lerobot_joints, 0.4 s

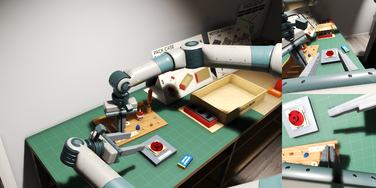R joints 77 20 -89 72 -101 83 -74, 707 -114 58, -1 0 -100, 81 58 0, 6. L joints 49 10 -32 59 -80 104 -85, 610 -9 137, -49 -79 -37, -85 53 0, 70. Torso joints 748. Base. Camera 392 681 835, 23 -80 -56, -95 -31 5
{"right_j1.pos": 76.7, "right_j2.pos": 20.2, "right_j3.pos": -88.9, "right_j4.pos": 71.8, "right_j5.pos": -100.8, "right_j6.pos": 82.8, "right_j7.pos": -73.6, "right_grip.pos": 4, "left_j1.pos": 49.4, "left_j2.pos": 10.3, "left_j3.pos": -31.7, "left_j4.pos": 58.9, "left_j5.pos": -80.0, "left_j6.pos": 103.7, "left_j7.pos": -84.8, "left_grip.pos": 54, "t1.pos": 747.8, "forward.pos": 0.0, "left.pos": 0.0, "turn_left.pos": 0.0}

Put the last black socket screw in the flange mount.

{"right_j1.pos": 77.1, "right_j2.pos": 25.4, "right_j3.pos": -90.4, "right_j4.pos": 86.6, "right_j5.pos": -101.1, "right_j6.pos": 83.3, "right_j7.pos": -84.0, "right_grip.pos": 4, "left_j1.pos": 49.4, "left_j2.pos": 10.2, "left_j3.pos": -31.7, "left_j4.pos": 58.8, "left_j5.pos": -80.0, "left_j6.pos": 103.7, "left_j7.pos": -84.8, "left_grip.pos": 54, "t1.pos": 747.8, "forward.pos": 0.0, "left.pos": 0.0, "turn_left.pos": 0.0}
